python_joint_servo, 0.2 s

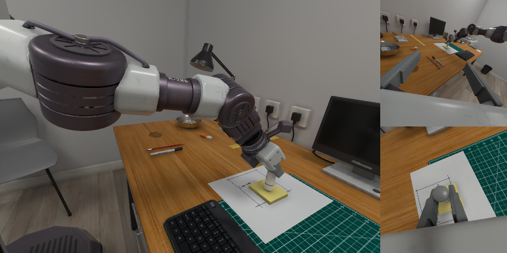R joints 64 42 -63 49 -38 -20 -99, 764 -442 72, 68 -8 -73, -12 -99 0, 23. L joints 2 79 -61 142 27 2 -139, 370 144 206, 65 -76 -7, -76 -65 5, 104. Torso joints 668. Camera 346 -697 348, 45 83 -34, 89 -46 4
right.servo_j([1.124, 0.735, -1.096, 0.855, -0.660, -0.345, -1.721])
right.gripper.move(0.023)
left.servo_j([0.037, 1.384, -1.065, 2.484, 0.467, 0.035, -2.421])
left.gripper.move(0.104)
torso.move(0.668)

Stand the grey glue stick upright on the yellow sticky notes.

right.servo_j([1.116, 0.731, -1.099, 0.843, -0.646, -0.336, -1.728])
right.gripper.move(0.014)
